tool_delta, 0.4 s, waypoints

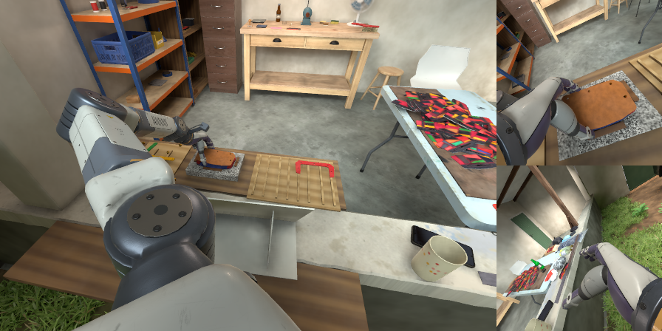R 540 337 -156, 30 30 91, 95 1 -32, 96, tips 15 -12 123, 21 106 124, 4 106 125, -13 107 122, -28 104 102. L -169 589 735, 29 95 -7, -13 -3 -99, 84, tips 15 5 124, 24 -95 125, 6 -93 125, -10 -43 56, -22 -42 51. Base. Head 62 41. Camera 649, 0 66 75, 100 0 0

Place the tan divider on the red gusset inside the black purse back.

R501500500 L508501475500499500485t501492501i499507501m500501500r500501501l501501500 B500500500
